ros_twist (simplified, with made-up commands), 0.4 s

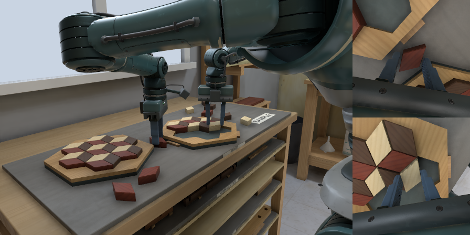R 429 -31 55, 0 0 -100, -75 -66 0, 35. L 465 179 39, 0 -1 -100, -68 73 -1, 43. Base. Camera -160 575 314, 77 -58 -28, -61 -80 -2

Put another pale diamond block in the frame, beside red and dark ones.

right_twist: {linear: {x: 0.001, y: -0.002, z: 0.000}, angular: {x: 0.00, y: 0.00, z: 0.00}}
right_gripper: {position: 0.050}
left_twist: {linear: {x: 0.000, y: 0.000, z: -0.002}, angular: {x: 0.00, y: 0.00, z: 0.00}}
left_gripper: {position: 0.003}
cmd_vel: {linear: {x: 0.000, y: 0.000}, angular: {z: 0.000}}
